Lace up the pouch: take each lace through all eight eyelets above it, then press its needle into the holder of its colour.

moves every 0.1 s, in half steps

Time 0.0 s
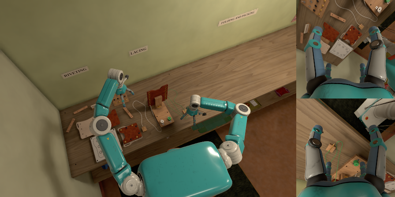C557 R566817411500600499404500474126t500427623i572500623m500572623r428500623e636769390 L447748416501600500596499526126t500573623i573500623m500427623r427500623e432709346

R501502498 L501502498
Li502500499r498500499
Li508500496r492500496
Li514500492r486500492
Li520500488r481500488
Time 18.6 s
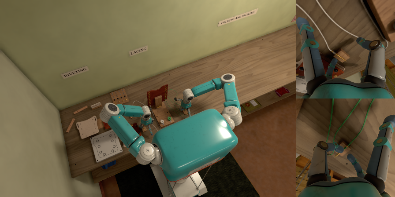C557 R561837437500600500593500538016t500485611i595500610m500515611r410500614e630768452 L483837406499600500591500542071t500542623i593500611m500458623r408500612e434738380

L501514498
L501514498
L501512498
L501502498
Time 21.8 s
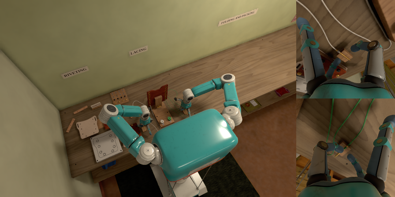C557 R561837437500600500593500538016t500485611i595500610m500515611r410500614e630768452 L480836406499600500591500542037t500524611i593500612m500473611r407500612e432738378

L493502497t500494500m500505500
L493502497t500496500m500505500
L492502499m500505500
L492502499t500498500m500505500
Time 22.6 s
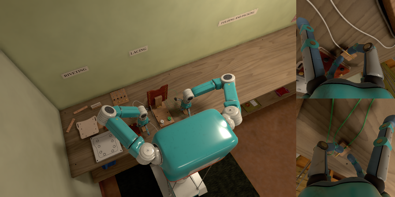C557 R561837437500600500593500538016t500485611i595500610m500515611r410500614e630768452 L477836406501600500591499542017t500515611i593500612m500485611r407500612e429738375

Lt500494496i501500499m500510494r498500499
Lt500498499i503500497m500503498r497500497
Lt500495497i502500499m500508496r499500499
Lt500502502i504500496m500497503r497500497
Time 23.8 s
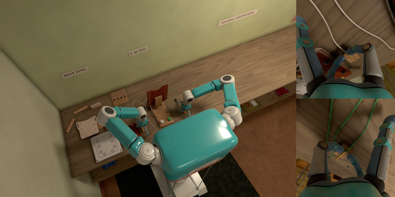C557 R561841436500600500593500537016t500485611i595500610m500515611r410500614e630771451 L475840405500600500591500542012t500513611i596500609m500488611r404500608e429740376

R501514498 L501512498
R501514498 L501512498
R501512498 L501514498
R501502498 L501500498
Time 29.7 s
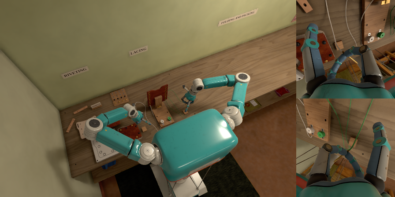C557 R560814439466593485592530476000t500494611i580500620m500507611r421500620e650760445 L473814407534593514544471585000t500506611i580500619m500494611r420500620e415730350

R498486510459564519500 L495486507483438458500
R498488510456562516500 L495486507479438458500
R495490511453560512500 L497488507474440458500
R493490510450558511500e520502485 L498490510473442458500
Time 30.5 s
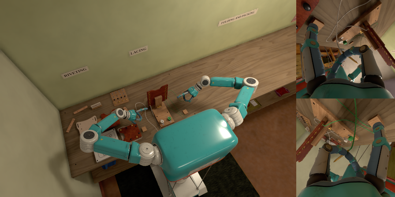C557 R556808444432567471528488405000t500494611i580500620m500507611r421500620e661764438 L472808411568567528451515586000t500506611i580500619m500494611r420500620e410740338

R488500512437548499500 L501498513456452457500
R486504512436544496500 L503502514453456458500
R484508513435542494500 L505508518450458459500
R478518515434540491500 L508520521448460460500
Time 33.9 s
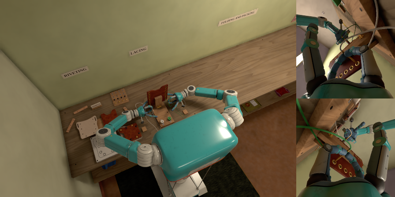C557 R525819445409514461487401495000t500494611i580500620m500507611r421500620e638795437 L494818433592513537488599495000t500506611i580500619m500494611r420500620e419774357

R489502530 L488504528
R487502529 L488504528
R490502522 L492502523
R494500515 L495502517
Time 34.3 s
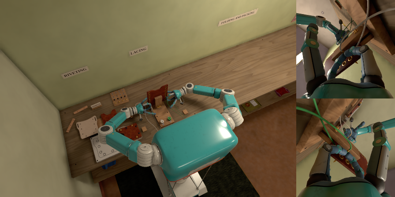C557 R523820451409514461487401495000t500494611i580500620m500507611r421500620e633795439 L492818439592513537488599495000t500506611i580500619m500494611r420500620e422775361

hold
R500502500
L499500497
hold
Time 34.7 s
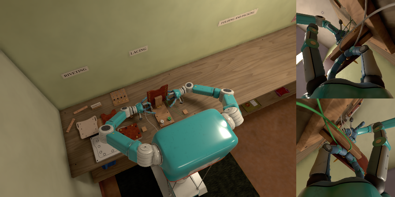C557 R522819453409514461487401495000t500494611i580500620m500507611r421500620e632795440 L491818440592513536488599495000t500506611i580500619m500494611r420500620e422775362

hold
hold
Rt500501499m500497498 Lt500498499m500503498
Rt500499500m500499500 Lt500499500m500501500
Rt500498500m500502500 Lt500502500m500498500
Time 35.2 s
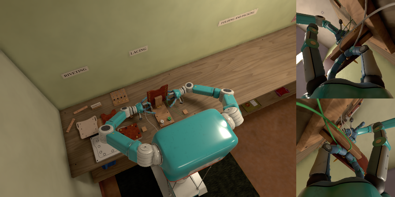C557 R522820453409514461487401495000t500493611i580500620m500507611r421500620e632795440 L491818440592513537488599495000t500506611i580500619m500493611r420500620e422775362

Rt500497500m500503500 Lt500503500m500497500
Rt500496500m500505500 Lt500505500m500496500
Rt500492500i505500497m500508500r494500497 Lt500508500i505500497m500492500r495500497
Ri509500494r489500493 Li510500494r490500494
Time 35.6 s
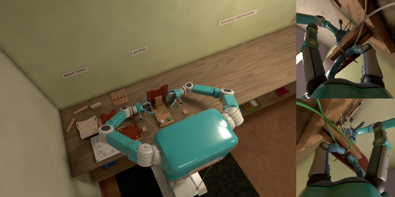C557 R522820453409514461487401495008t500489611i580500619m500511611r419500620e632795440 L491818440592513537488599495008t500511611i581500619m500489611r420500619e422775362

Ri510500494r487500491 Li511500493r489500493
Ri508500495r490500492 Li510500493r490500493
Ri506500496r493500494 Li507500494r492500494
R506500501501500492500i506500496r496500496 L495500496499500508500i505500496
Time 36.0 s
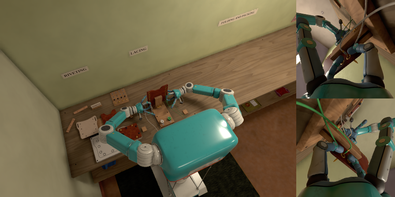C557 R522820453409514461487401495017t500485611i591500613m500515611r407500611e632795440 L491818440592513537488599495017t500515611i593500611m500485611r407500611e422775362

R515496505507500479500i505500496r497500498 L486498492493500521500r497500497
R523492508511500474500i504500497 L479494489491498526500r499500499
R528496512511500474500 L470496489491498526500
R522498520509500480500 L468498497493498521500
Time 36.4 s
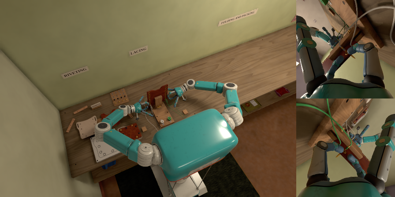C557 R527819455413532463470405489018t500484611i596500609m500516611r404500608e636784444 L486818439588531536471595489017t500515611i596500609m500484611r404500609e419764361

R511498529505500489500 L473500512495498511500
R500502530502500494500 L479502524498498506500
R491506526 L489504526
R490504518 L497504518
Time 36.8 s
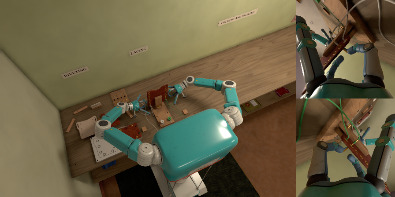C557 R527819462415538464465407487018t500484611i596500608m500516611r404500609e634781447 L481818444585537537466593486018t500515611i596500609m500484611r404500609e420761364

L499504506
hold
hold
hold
R491502496499498502500 L509502504501502498500
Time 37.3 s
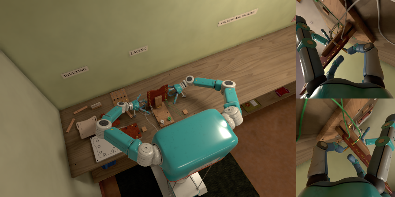C557 R526819462415538464465407487018t500484611i596500608m500516611r404500609e633781447 L481818444585537537466593486018t500515611i596500609m500484611r404500609e421761365

R480502491498496504500 L518502508502504496500
R474504491495490511500 L522502510503510488500
R474504491490484518500 L524502510506516481500
R479506493488480523500 L521504511506520476500
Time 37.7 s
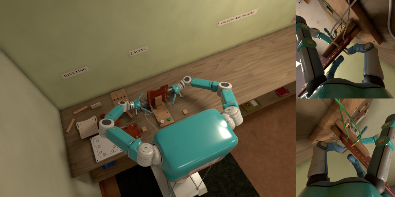C557 R522820461415532458471405488018t500484611i596500608m500516611r404500609e626786446 L485818446590531532471595490018t500515611i596500609m500484611r404500609e425767369

R485504495488480523500 L516504509506520476500
R489502495492486518500 L511502505506514481500
R493500495495492511500 L506500501505510489500
R500500496498496506500
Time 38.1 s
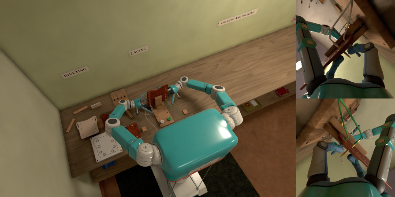C557 R519820459418515445487401493018t500484611i596500608m500516611r404500609e616791444 L488818447597515521486599497018t500515611i596500609m500484611r404500609e432775374

L501502498501502498500
L501502498
Rt500504500m500496500 Lt500496500m500504500
Rt500505500m500495500 Lt500495500m500505500
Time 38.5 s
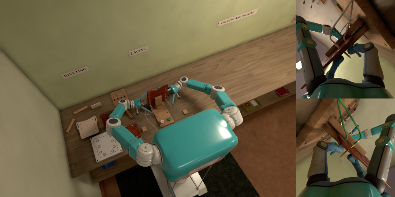C557 R519819459418514445488401493016t500485611i596500608m500515611r404500609e616791444 L488818447597514520487599498016t500515611i596500609m500485611r404500609e432775374

R501502498 Lt500495500m500505500
Rt500504500m500495500 Lt500495500m500505500
Rt500504500m500495500 Lt500495500m500505500
Rt500504500m500495500 Lt500495500m500505500
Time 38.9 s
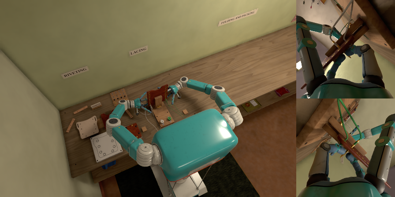C557 R519820459418514445488401493005t500491611i596500608m500509611r404500609e616791444 L488818447597514520487599498004t500508611i596500609m500491611r404500609e432775374

Rt500505500m500495500 Lt500495500m500505500
Rt500505500m500495500 Lt500499499m500501499
Rt500501499m500497498 Lt500499498i499500501m500502497r502500502
Ri498500502r502500501 Li498500502r504500503
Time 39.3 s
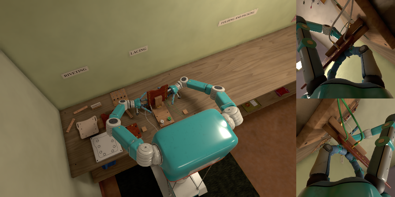C557 R519820459418514445488401493000t500494612i596500608m500507613r404500609e616791444 L488818447597514520486599498000t500506612i596500609m500493612r404500609e432775374

Ri497500502r502500502 Lt500497499m500504498
Ri497500502m500498498r502500502 Li498500502
Ri498500501r504500503 Lr502500502
Ri497500502r502500502
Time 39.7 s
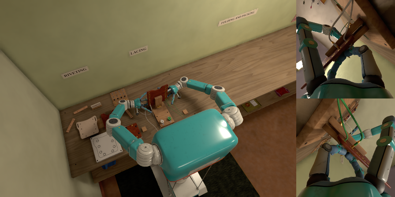C557 R519820459418514445488401493000t500493611i593500611m500506611r407500611e616791444 L488818447597514520486599498000t500505612i594500611m500493612r408500612e432775374

hold
Rr501500501
Rr500500499 Lr499500499
hold
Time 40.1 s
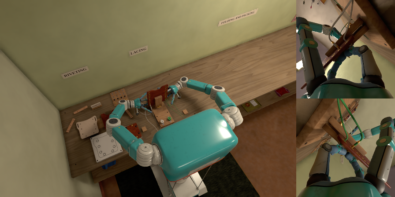C557 R519820459418514445488401493000t500493611i591500613m500506611r408500613e616791444 L488818447597514520486599498000t500505612i593500611m500493612r409500613e432775374

R500502500 L501502498500498500500
R498502504500504500500 L498502504500494500500r501500500
R498500510500512500500 L496502509500488500500
R495500515500518500500 L494502515500482500500
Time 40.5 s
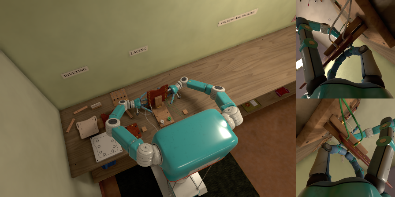C557 R518820461416514448488401494000t500493611i591500613m500506611r411500615e617792444 L488818449596514524487599497000t500505612i593500611m500493612r409500613e431775373

R494502519500520500500 L492500518500480500500
R492502523500518500500 L488500523502482501500
R491500526501516498500 L487502525500484500500
R493500527 L485502524499490502500
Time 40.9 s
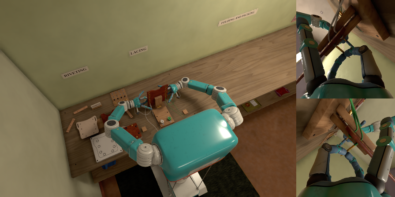C557 R516820466409515460486401495000t500493611i591500613m500506611r411500615e619792444 L485818454592514537487599495000t500505612i593500611m500493612r410500613e430776371

R498500525502502494500 L486500518497498507500
R504500517506500485500 L485500509495500515500
R509500510510500478500 L487500501493500521500
R511498500509500480500 L491498492491500520500
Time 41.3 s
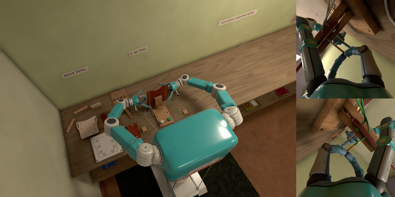C557 R517820471411525462477403491000t500493611i591500613m500506611r411500615e618787446 L482818457589524538477597491000t500505612i593500611m500493612r410500613e430771373

R510498491506500485500 L497500486494500515500
R512502483 L503502482497500507500
R512502477 L508500477
R511500474 L511500474
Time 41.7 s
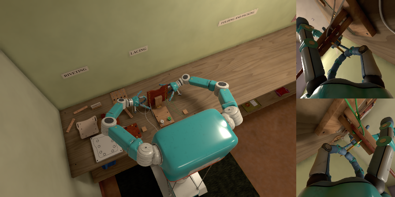C557 R519820469413532463470405489000t500493611i591500613m500506611r411500615e623784447 L482818454587531537471595488000t500505612i593500611m500493612r410500613e426766371

R509500474 L512500472
R509502474 L511500474
R510502478 L510502476
R507500483 L509502480
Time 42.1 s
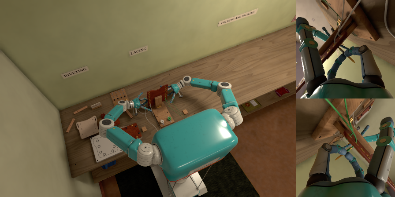C557 R521820464413532463470405489000t500493611i591500613m500506611r411500615e627784447 L484818449587531537471595488000t500505612i593500611m500493612r410500613e424766368

R506500487 L506500485
hold
hold
hold
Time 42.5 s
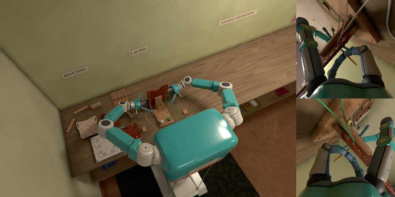C557 R521820462413532463470405489000t500493611i591500613m500506611r411500615e628784446 L485818447588531537471595488000t500505612i593500611m500493612r410500613e423765367

hold
hold
hold
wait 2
R502502496
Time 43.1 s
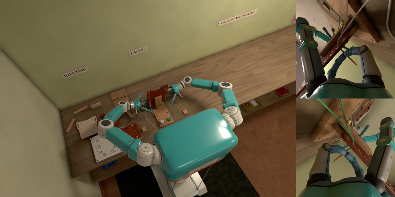C557 R521820462413532463470405489000t500493611i591500613m500506611r411500615e628784446 L485818447588531537471595488000t500505612i593500611m500493612r410500613e423765367

Rt500502499i499500501 Lt500497497r500500501
R504498506502500494500t500504497m500495497r497500498 L493498501498500506500t500495495i499500501m500507496r501500501
R508494521507500488500t500506496i496500503m500492495r499500500 L481494509496500514500t500493494i496500503m500510494r505500503
R519482532511498490500i494500504m500492494r502500501 L466484509502502516500i494500504m500510493r505500504
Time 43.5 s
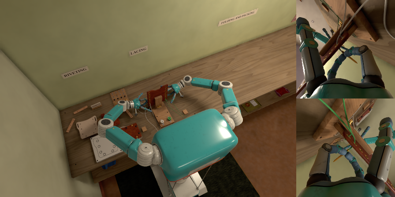C557 R522819463414535463468406487000t500494611i590500613m500506611r411500614e628782448 L484818448587534536468594487000t500505611i593500612m500493612r410500614e423762368

R529472534517494496500r504500502 L453472504510506513500i494500504r506500504e491462496
R537460531531486509500i494500503r505500503 L449460497528514516500i494500504r506500503e485466485
R539448526548478521500i494500503r506500504 L454448491549522519500i494500504r505500503e480476476
R539440521557472529500i495500503r506500503 L460440487561528520500i494500503r505500503
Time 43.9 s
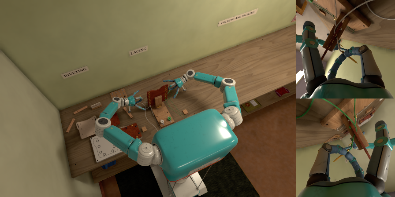C557 R529810471416540464474411462000t500494611i582500618m500506611r415500617e632776449 L472809448585539536455589510000t500505611i585500617m500493612r418500618e420756365

R539438517563470531500r506500503 L461440485565530521500i494500503r506500503
R536438513563470531500i497500502r505500502 L463440484567528522500
R535438509563472530500i496500502r505500502 L469438482567528522500i495500503r503500501
R535440504565472530500 L474438480568530525500r502500501
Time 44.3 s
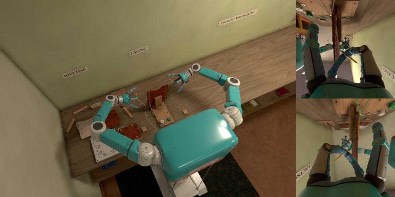C557 R536798475415537463502432427000t500494611i579500620m500506611r421500620e638774448 L465797445586537536449567554000t500505611i579500620m500493612r423500621e415753357

R534440502565472530500 L476442479568528525500
R533442499565472530500 L477442477568528525500
R530440496565472530500 L478440475566528524500
R533434495564472532500 L480432472567526522500
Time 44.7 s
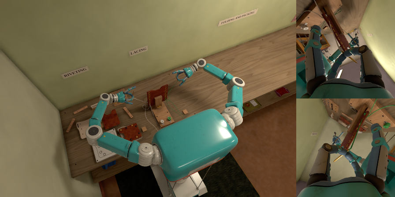C557 R544783475414535463534485407000t500494611i576500621m500506611r424500621e644772446 L459782440586535536457514589000t500505611i576500622m500493612r424500622e412750349

R538426493563474531500 L479426469567526520500e488476462
R543412490553478529500 L476412464558522516500
R549398488539484526500 L474398458545516511500
R550390485524490521500 L474392454532510501500
